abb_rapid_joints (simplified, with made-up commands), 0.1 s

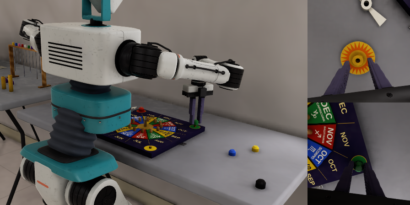R joints 77 32 -84 86 -101 89 -10, 508 -159 50, -1 0 -100, 90 -44 0, 27. L joints 106 72 -122 109 89 -72 -2, 405 380 52, 0 0 -100, -62 -79 0, 48. Torso joints 297. Base. Camera -773 -906 573, 76 58 -29, 62 -79 4
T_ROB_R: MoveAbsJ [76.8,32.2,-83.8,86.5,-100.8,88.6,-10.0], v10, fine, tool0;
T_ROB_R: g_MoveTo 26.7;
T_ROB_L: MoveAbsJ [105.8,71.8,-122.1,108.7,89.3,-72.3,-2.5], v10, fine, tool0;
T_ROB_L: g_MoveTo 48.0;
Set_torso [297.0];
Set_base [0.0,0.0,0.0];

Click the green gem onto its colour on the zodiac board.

T_ROB_R: MoveAbsJ [76.4,32.3,-84.0,86.6,-101.4,88.0,-9.7], v30, fine, tool0;
T_ROB_R: g_MoveTo 0.2;
Set_base [-0.1,0.0,0.0];
